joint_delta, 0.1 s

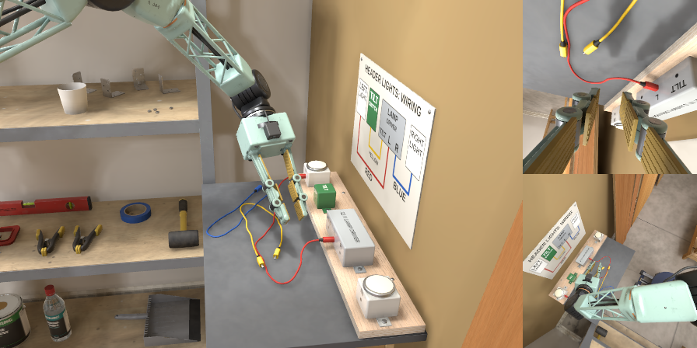R joints -37 66 69 132 -77 -43, 879 333 107, 21 -75 -62, 97 26 0, 32. Torso joints 221. Camera 694 -598 689, 11 88 -46, 99 -12 0

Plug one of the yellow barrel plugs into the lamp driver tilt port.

R507540407558410510500
